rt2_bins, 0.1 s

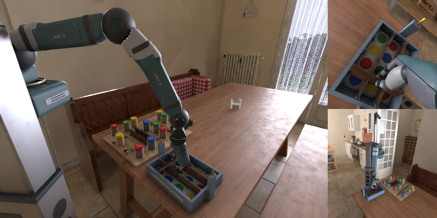R 152 -500 800, 48 37 -79, -65 -46 -61, 0, tips 14 36 124, 24 50 125, 6 53 124. Base. Camera -438 -515 1303, 92 9 -39, 9 -100 -2

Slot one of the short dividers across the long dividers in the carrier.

0 128 129 128 119 127 126 255 128 128 128 128 128 128 128 128 128 128 128 128
